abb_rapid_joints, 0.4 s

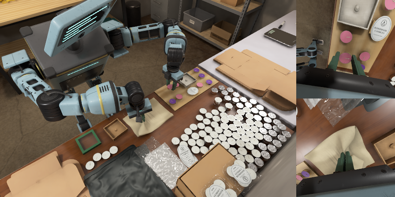R joints 137 -5 -97 69 -80 80 -89, 549 112 34, 4 11 -99, -30 -95 -11, 3. L joints 138 71 -93 114 96 -95 135, 472 369 53, -1 -1 -100, 100 2 -1, 36. Torso joints 223. Base. Camera 987 -160 789, -53 38 -76, 60 80 -2
T_ROB_R: MoveAbsJ [136.5,-4.7,-96.5,69.0,-79.8,79.9,-89.5], vmax, fine, tool0;
T_ROB_R: g_MoveTo 3.0;
T_ROB_L: MoveAbsJ [138.0,71.3,-92.6,114.3,96.4,-94.9,134.5], vmax, fine, tool0;
T_ROB_L: g_MoveTo 36.2;
Set_torso [222.9];
Set_base [0.0,0.0,0.0];

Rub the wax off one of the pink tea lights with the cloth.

T_ROB_R: MoveAbsJ [134.0,6.8,-90.5,84.6,-87.7,58.0,-83.6], vmax, fine, tool0;
T_ROB_R: g_MoveTo 4.0;
T_ROB_L: MoveAbsJ [139.3,56.6,-90.9,97.3,103.6,-94.3,114.9], vmax, fine, tool0;
T_ROB_L: g_MoveTo 31.3;
Set_torso [221.5];
Set_base [0.0,-0.1,0.0];
